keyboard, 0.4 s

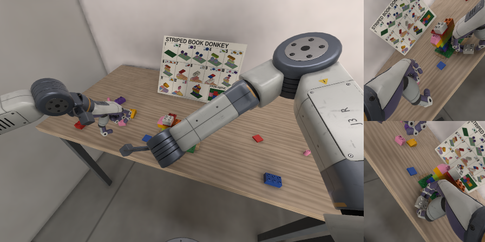R -59 476 293, 0 100 0, -9 0 100, 35, tips 15 21 124, 24 72 125, 7 71 125, -10 40 66, -21 39 60. L -235 405 359, 0 100 0, -62 0 -78, 30, tips 16 -16 107, 16 -78 108, 6 -44 74, -10 -40 66, -21 -39 59. Base. Head -2 46. Camera 1245, 0 71 70, 100 0 0

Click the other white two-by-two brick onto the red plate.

R> f1 x10 thumb 0 2 0 index 0 -5 0 middle -1 -3 0
